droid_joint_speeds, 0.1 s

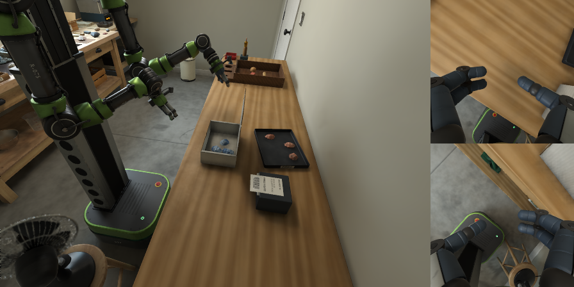R joints -50 -9 115 27 -86 87, 322 98 893, 40 13 -91, 71 -67 22, 48, tips 0 -33 129, 12 32 131, -12 32 131. L joints 20 2 115 36 -83 94, 565 343 985, 44 24 -86, 48 -88 0, 47, tips 0 33 130, 12 -32 131, -12 -32 131. Torso joints 688. Base. Camera 651 -719 1476, -9 75 -66, 99 16 5

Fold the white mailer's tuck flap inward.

[0.30, -0.02, 0.28, -0.40, -0.09, -0.65, 0.62, 0.000, 0.000, 0.000, 0.000, 0.000, 0.000, 0.000, 0.000, 0.000, -0.11, 0.18, -0.28, 0.42, -0.35, -0.98, 0.62, 0.000, 0.000, 0.000, 0.000, 0.000, 0.000, 0.000, 0.000, 0.000, 0.000, 0.000, 0.000, 0.00]
